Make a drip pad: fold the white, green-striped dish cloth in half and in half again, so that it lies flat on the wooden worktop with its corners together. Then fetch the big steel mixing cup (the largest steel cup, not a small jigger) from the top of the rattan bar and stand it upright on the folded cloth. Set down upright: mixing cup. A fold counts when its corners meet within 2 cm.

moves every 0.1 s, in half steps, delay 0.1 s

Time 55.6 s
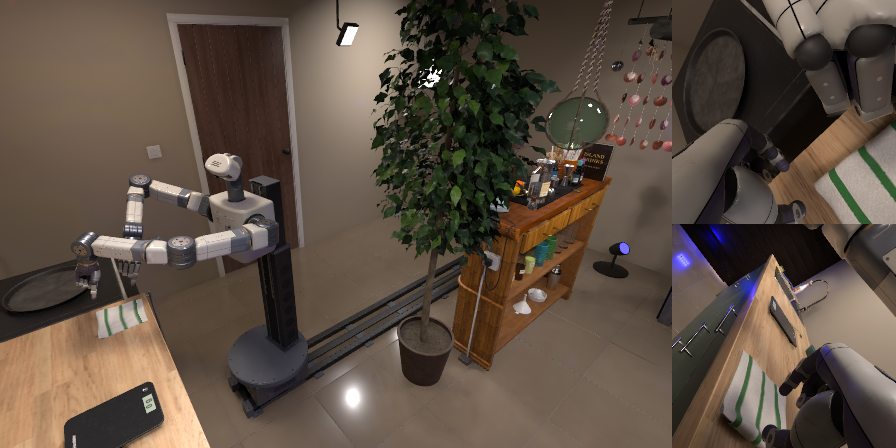C526 R294700536489586450556464425020t515522624i515572626m506543574r490541565l479539559e259641650 L268700516500591458557466425020t515478625i515429626m507457574r490459566l479461560e358659520

R501500497
hold
hold
L500500500
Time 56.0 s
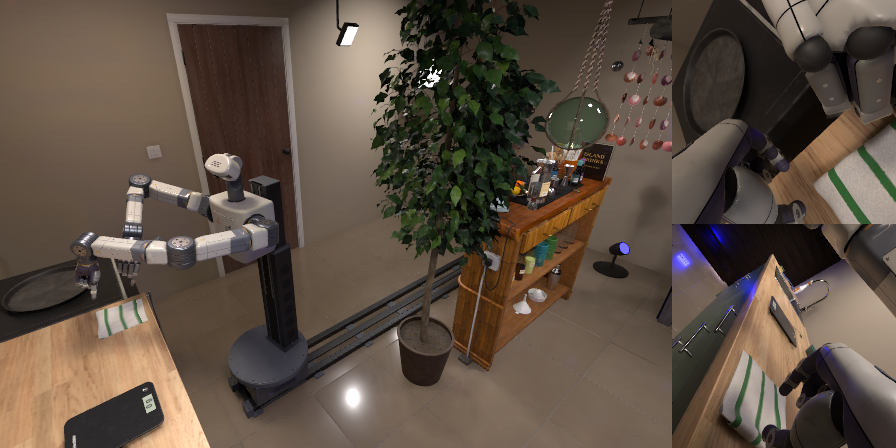C526 R294700535489586450556464425020t515522624i515572626m506543574r490541565l479539559e259641650 L268700516500591458557466425020t515478625i515429626m507457574r490459566l479461560e358659520

hold
L502500499
hold
hold
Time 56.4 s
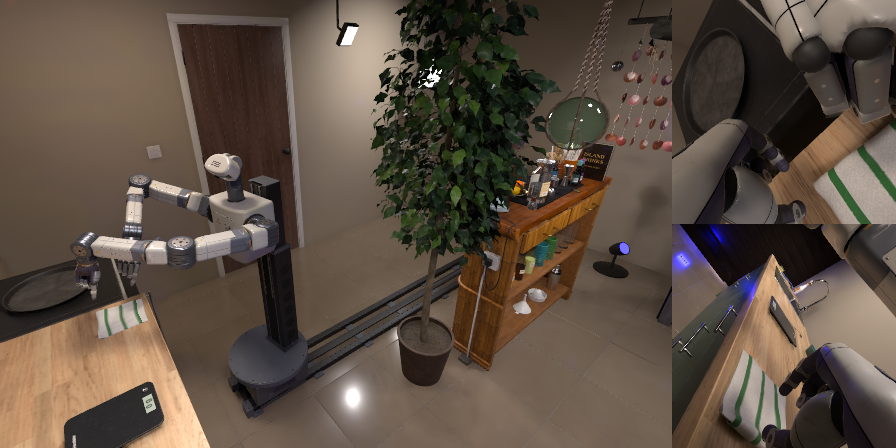C526 R294700535489586450556464425020t515522624i515572626m506543574r490541565l479539559e259641650 L268700516500591458557466425020t515478625i515429626m507457574r490459566l479461560e358659520

R494494505503506501500 L505498493502488504500t500495500i500505500
R486486509506514499500 L511496486505474506500t500493499i500506499m500500499l500500499
R479478512509522500500 L520494477508460512500t500496500i500504500m499500500l500501500
R477472513511528499500 L526494475509452514500t500492498i500507498m500500499l500500499
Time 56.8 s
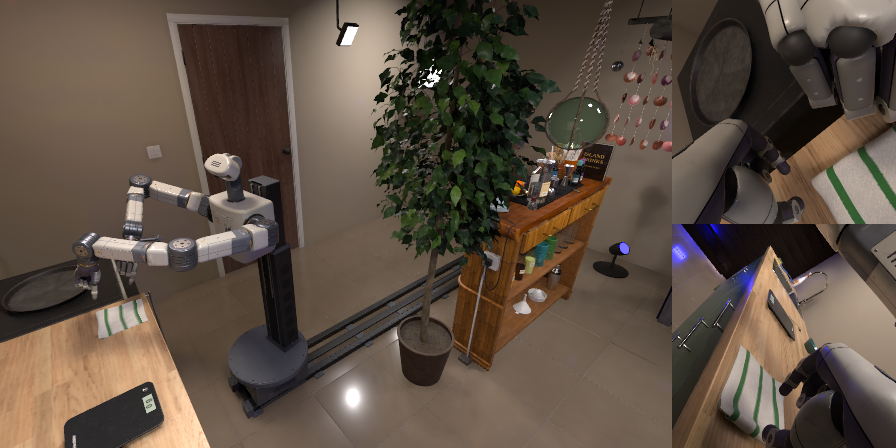C526 R292699537486587453552466421020t515522624i515572626m506543574r490541565l479539559e259642652 L269700514502592460566469432013t515473624i516434625m507457574r490459566l479461559e361659517

R474470515513532498500 L533496471510446515500t499500500i499500500m500500501l501500500
R474472515513532498500 L536496474512444516500t500502500e563496446
R475476512513532500500 L537498476512442516500e565492451
R477478511513532500500 L540498477512442516500
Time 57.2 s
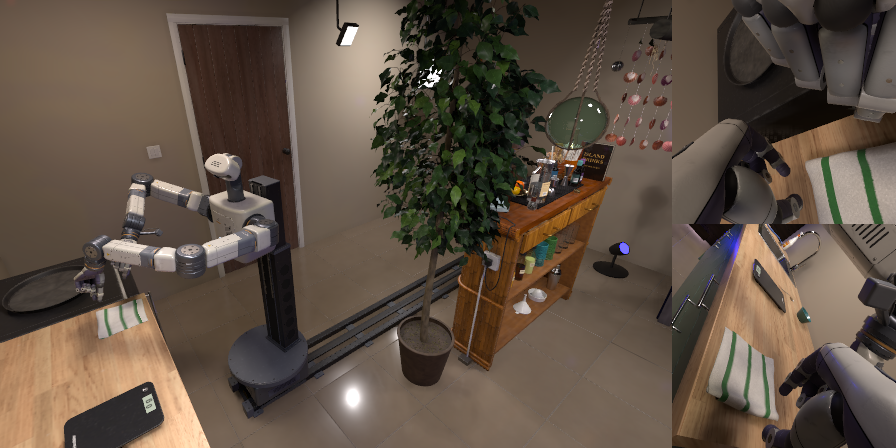C526 R286693540479591464534472410020t515522624i515572626m506543574r490541565l479539559e260641654 L276699509505595468589481458011t515472624i515434625m506457574r490459566l479461559e372659506

R480482509513532500500 L541504478511442515500
R481482507513532498500 L544506481511442515500
R483484506513532498500 L549512486512442516500
R483484506515532499500 L555518489510442517500
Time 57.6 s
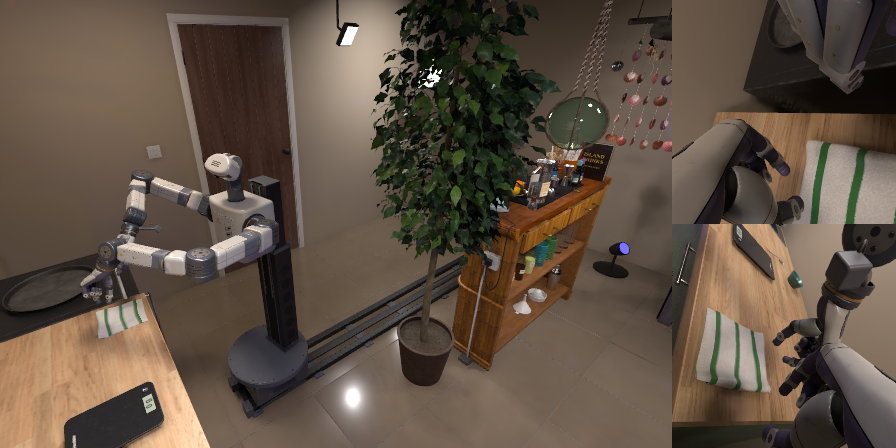C526 R282690542473594477513480403020t515522624i515572626m506543574r490541565l479539559e261636653 L284700505506597478600493494013t515473624i515434625m506457575r490459566l479461559e384659499

R485486505515532499500e516464473 L561524493512440516500e560504473
R486488502513532500500e518464472 L563528497511442515500e555504476
R484492503513532500500e517468470 L564532496511442515500
R484494503513532498500e516472468 L567538497511442515500
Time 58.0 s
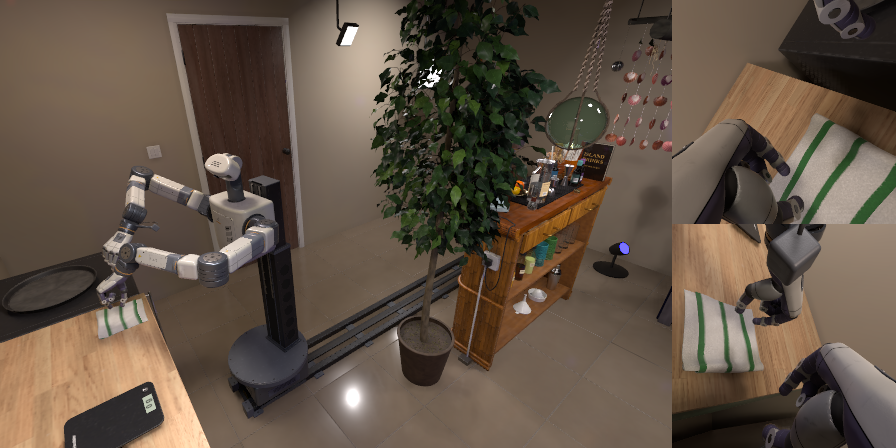C526 R279688543471595491494489401020t515522624i515572626m506543574r490541565l479539559e264630648 L294704504503599486596502528013t515473624i515434625m506457575r490459566l479461559e396660493

R487496504513528498500 L565542498511446515500
R488498503511526499500 L561542498511454513500
R490500503509520500500 L550538498507464510500
R492500502506514499500 L538532500505474506500
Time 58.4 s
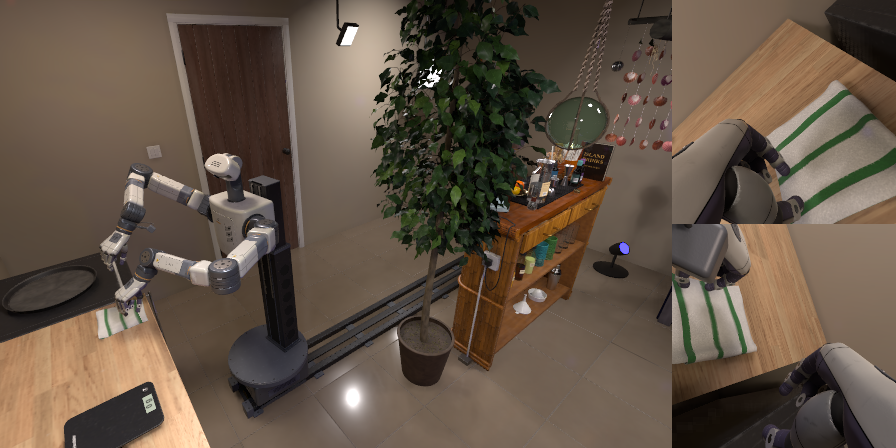C526 R276687545471596506473497404020t515522624i515572626m506543574r490541565l479539559e266626643 L308712504496600493578508563013t515473624i515434625m506457575r490459566l479461559e405664490

R495500503504508500500 L521520501504486503500
L507508501
R500500500
hold
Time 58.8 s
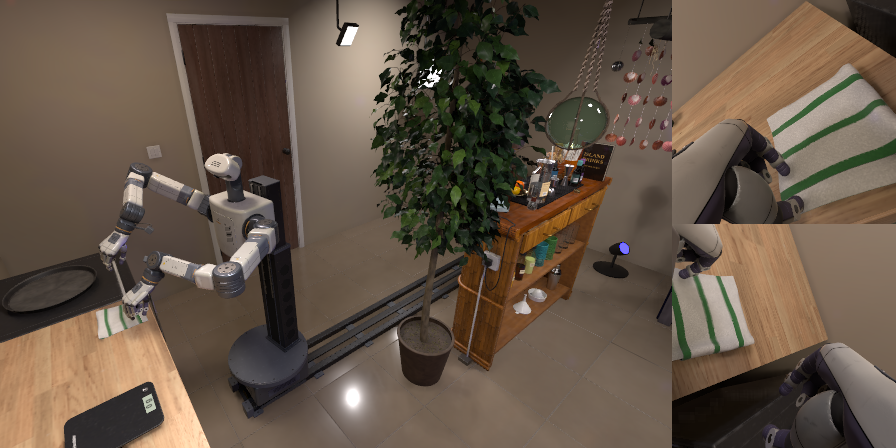C526 R275687545471595510468500405020t515522624i515572626m506543574r490541565l479539559e267624641 L311716504494600495571508569013t515473624i515434625m506457575r490459566l479461559e409667489

hold
hold
hold
L497500499
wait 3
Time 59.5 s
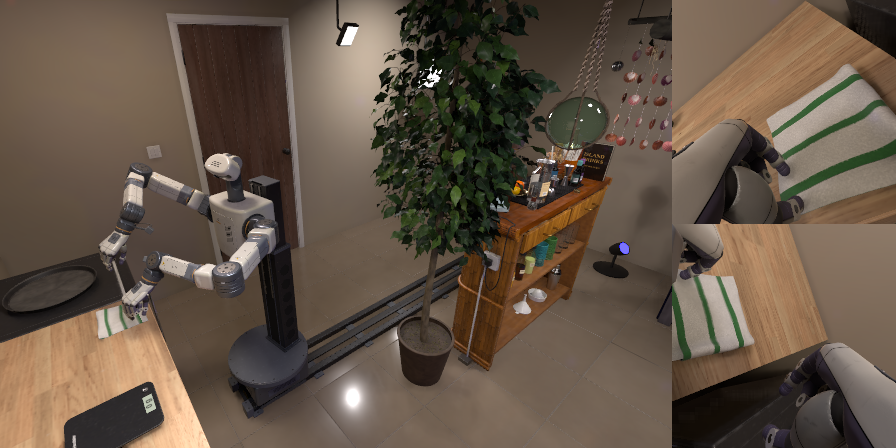C526 R275687545471595509468500405020t515522624i515572626m506543574r490541565l479539559e267624640 L311716504494600495572508569013t515473624i515434625m506457575r490459566l479461559e408667489

L501502502
L503506501
L504508500
L505508497
L502508499
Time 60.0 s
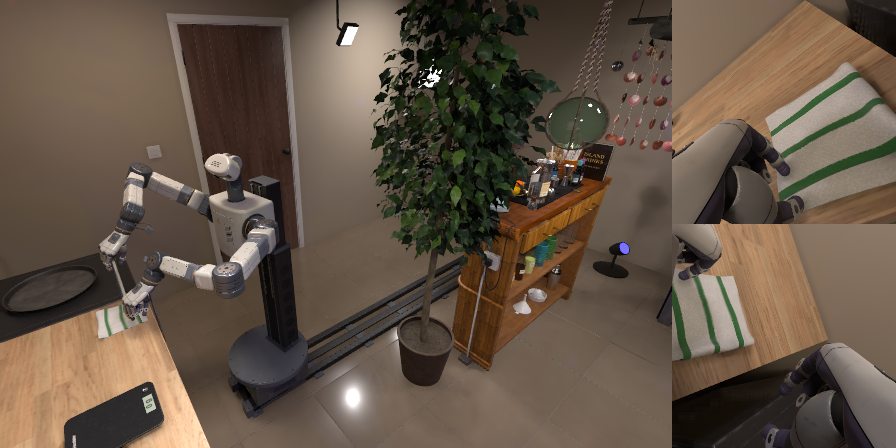C526 R275687545471595509468500405020t515522624i515572626m506543574r490541565l479539559e267624640 L311716504494600495572508569013t515473624i515434625m506457575r490459566l479461559e409668489

L500508500
L500506500
L499506498
L499506498
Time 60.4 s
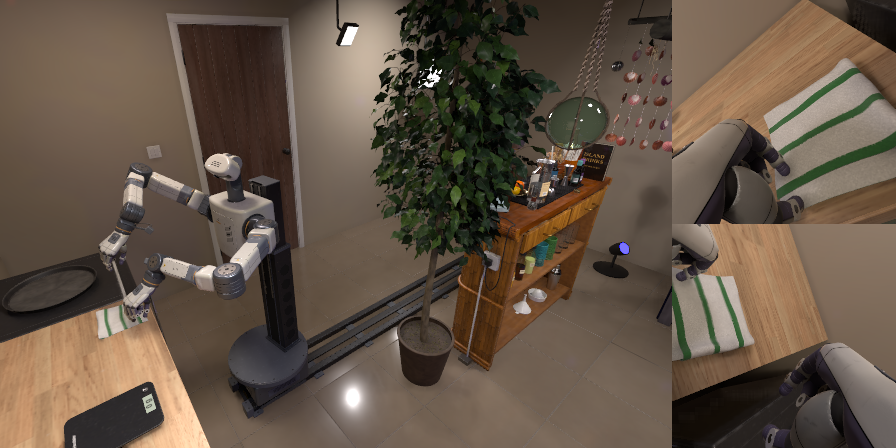C526 R275687545471595509468500405020t515522624i515572626m506543574r490541565l479539559e267624640 L312718504494600495572508569013t515473624i515434625m506457575r490459566l479461559e409669489

L500506500t500493499i501507499m500500499l500500499
L500508500t501485496i502514496m500500497r500500497l500500497
Lt502481494i503519494
L499504498t501486496i502513496m500500497r500500497l501500497
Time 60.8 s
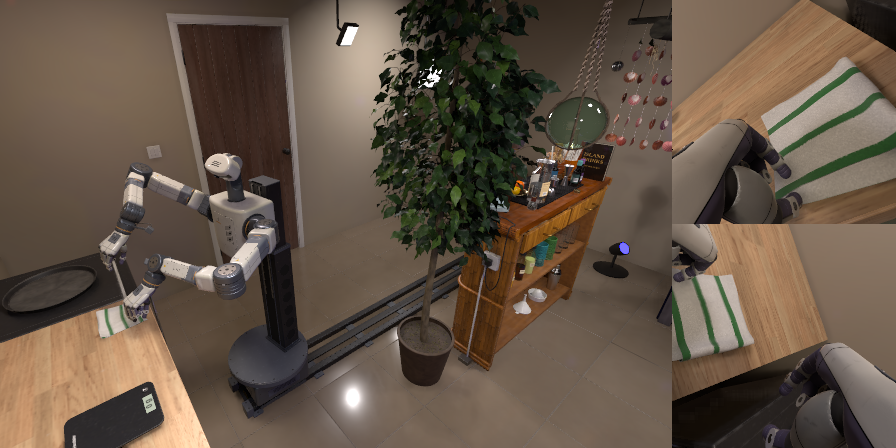C526 R276687545471595509468500405020t515522624i515572626m506543574r490541565l479539559e267624640 L312718504494600495572508569007t515470624i515438625m506457574r490459566l479461559e409669489

Lt501495499i501504499m500500497r500500497l501499498
L500504500t500498500i500502500m500500497l501499498
Lt500499500i500500501m500500497r500500497l500500498
L500506500t500501501i500499501m500500497l500500498
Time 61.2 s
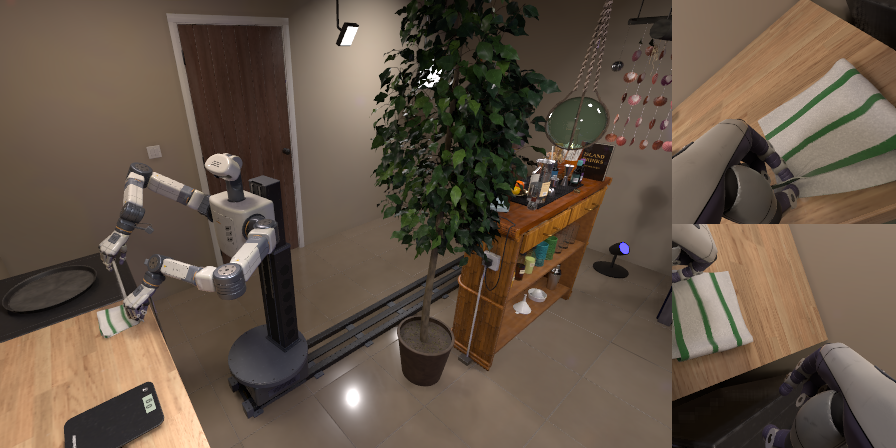C526 R276687545471595509468500405020t515522624i515572626m506543574r490541565l479539559e267624640 L312719504494600495572508569000t516462622i517446623m507456570r490460561l479460555e409669489

Lt500502501i500498501m500500497r500499498
Ll500499500
Lt500503501i499497501m500500501r500499501l500500501
Lt500505501i499494501m500500502r500501504l501502503
Lt500506502i499493502m500500507l500501505
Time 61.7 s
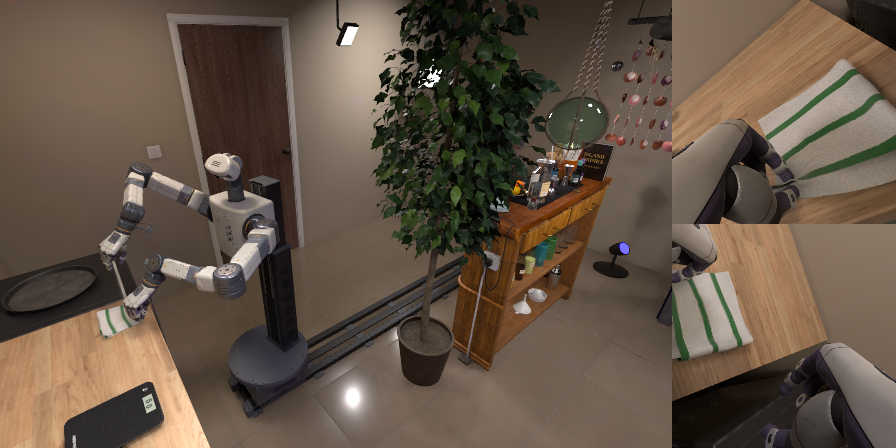C526 R276687545471595509468500405020t515522624i515572626m506543574r490541565l479539559e267624640 L312719504494600494572508569000t515462623i517445624m507456566r490459559l479460553e409669489

Lt500506502i499493502
Lt500507502i499494502m499500505r499500502l500500503
Lt500507502i499495501r500500502
Lt500507502r500500502
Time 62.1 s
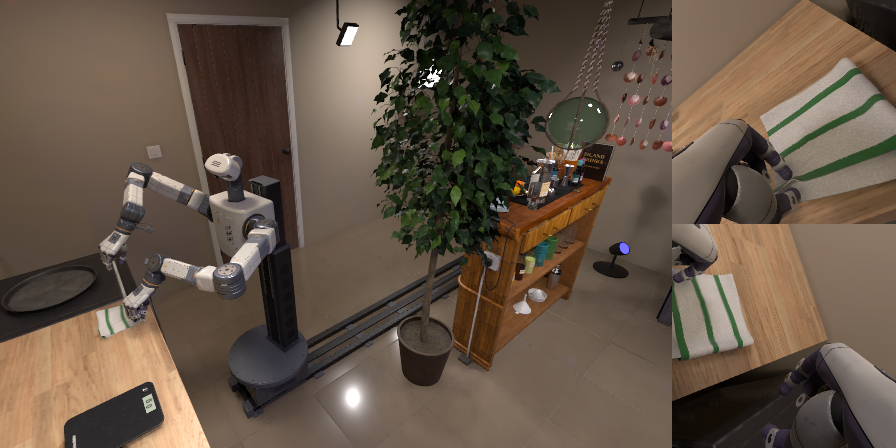C526 R276687545471595509468500405020t515522624i515572626m506543574r490541565l479539559e267624640 L312718504494600494572508569003t515465624i516439626m506457573r490460563l479461559e409669489

Lt500508501i499496500r500500502
Lt500508501
L499498498500500500500
L500490500t500508502
L502478499t500498500i500504499
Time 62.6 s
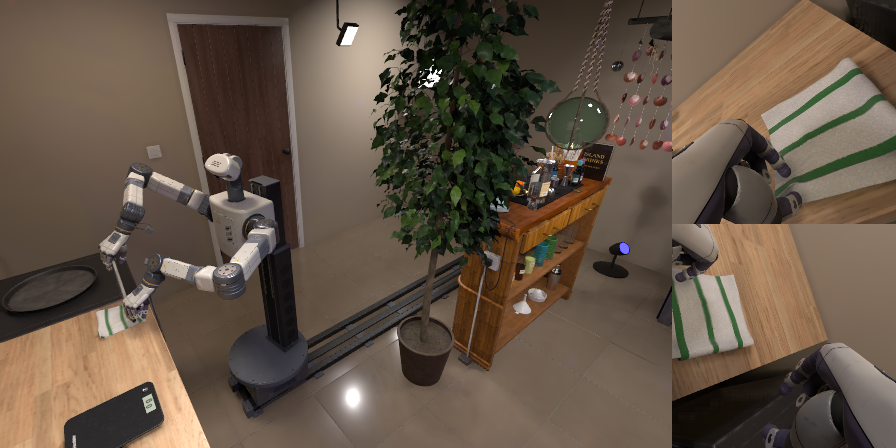C526 R276687545471595509468500405020t515522624i515572626m506543574r490541565l479539559e267624640 L311718504494600495572508569010t515471624i515436625m506456574r490460566l479461559e409669489

L506462495t501486497i502512497m500500497r500499498l500499498
L511448486t502479493i503517494r500500497l501500497
L521450470t500502500i500497501m500500501r500500501l500500501
L529460459i498491503l500500502
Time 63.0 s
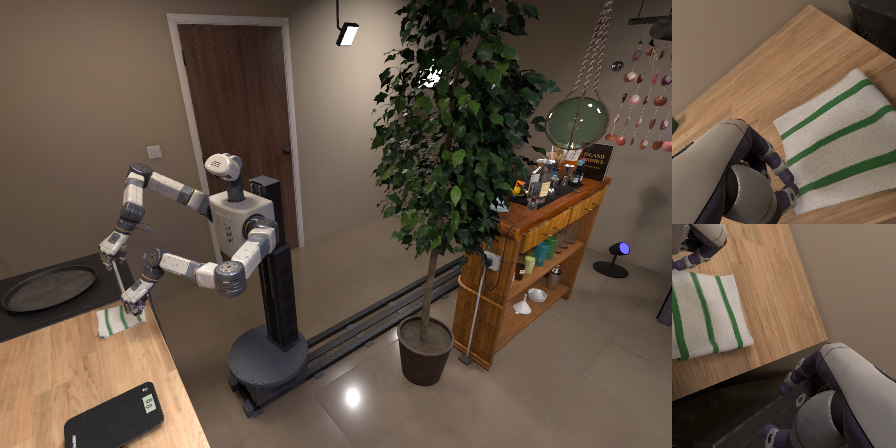C526 R275687545471595509468500405020t515522624i515572626m506543574r490541565l479539559e267624640 L312712503494600494572508569000t516460622i517447622m506456572r490460564l479461558e410666489

L529476459l500500502
L522486467
L512494483e513490500
L504496494
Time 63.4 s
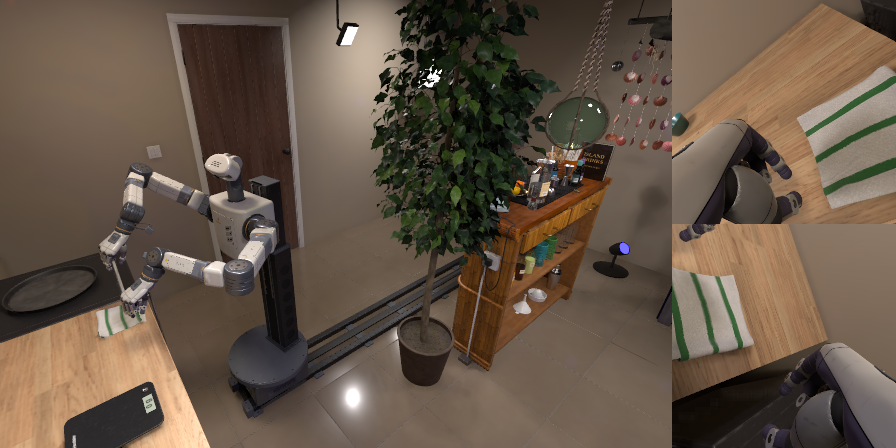C526 R276687545471595509468500405020t515522624i515572626m506543574r490541565l479539559e267624641 L318706496494600495572508569006t515469624i515438625m506456574r490460566l479461560e418664488

hold
hold
R500498500 L503500496
R500484500 L514490482495500504500
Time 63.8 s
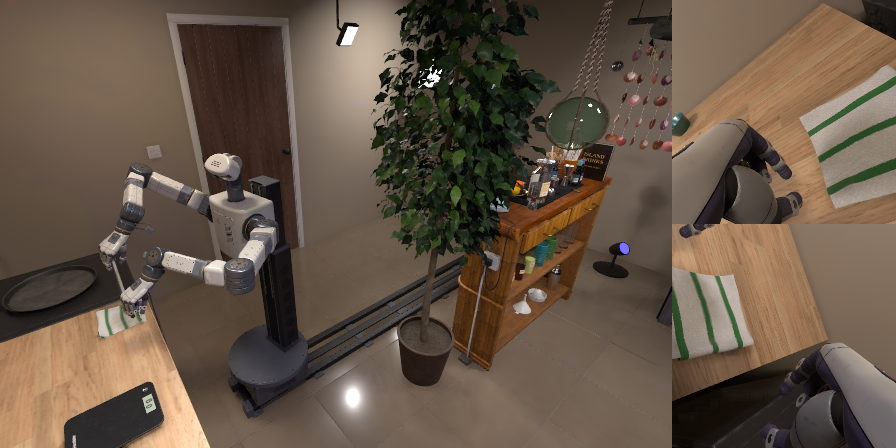C526 R275687545471595509468500405020t515522624i515572626m506543574r490541565l479539559e267624640 L318706495494600494572508569007t515469624i515438625m506456574r490460566l479461560e419663488

R500468500 L528476462491500509500
R502456499 L549460439485500514500
R502454499 L561452424481500520500
R502466499 L569446412474500525500
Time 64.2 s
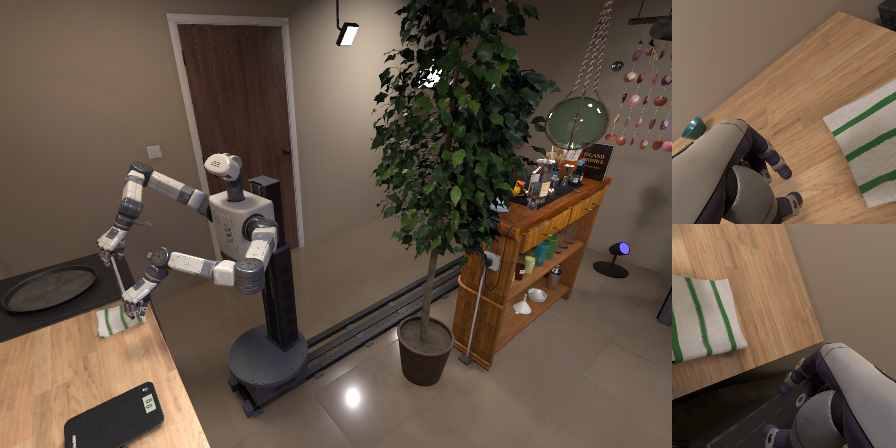C526 R275681545471595509468500405020t515522624i515572626m506543574r490541565l479539559e268623641 L324700486487598487571518568007t515469624i515438625m506456574r490460566l479461560e427663488

R500486500 L571444406472502529500e617506522
R500516500 L569444403465502534500e620514529
R500538500 L567444404464502540500e615522536
R500550500 L565454405459500544500e603526539
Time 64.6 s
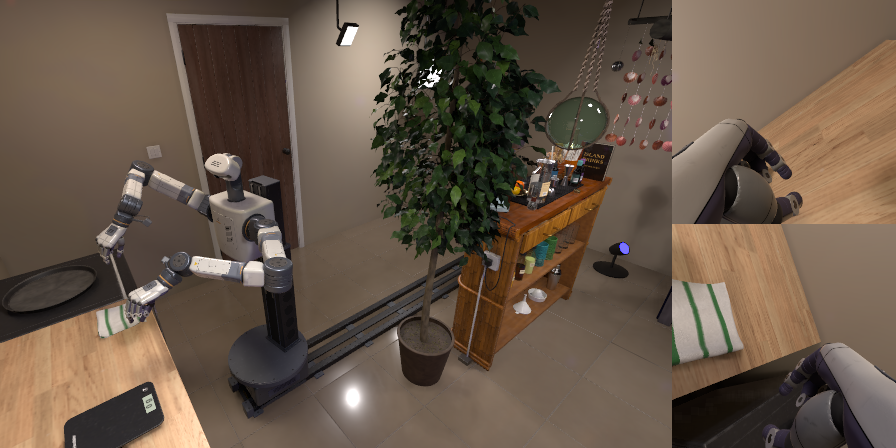C526 R276679545471595509468500405020t515522624i515572626m506543574r490541565l479539559e268622642 L337689467467589468565546561007t515469624i515438625m506456574r490460566l479461560e449665492

R499546498e493514495 L561466409462498545500
R499530498e496504495 L556482418478486546500
L551496427498474547500
L547504431512466552500
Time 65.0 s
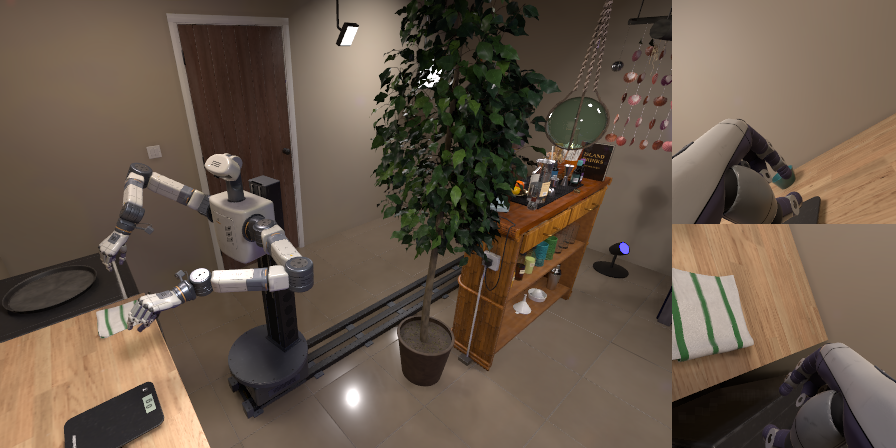C526 R276687545471595509468500405020t515522624i515572626m506543574r490541565l479539559e267624640 L348682449446568450543573552007t515469624i515438625m506456574r490460566l479461560e466670499

R500500500499498498500 L545504432516462552500
L543504433516462552500
L542504435515462550500
L541506438515462550500
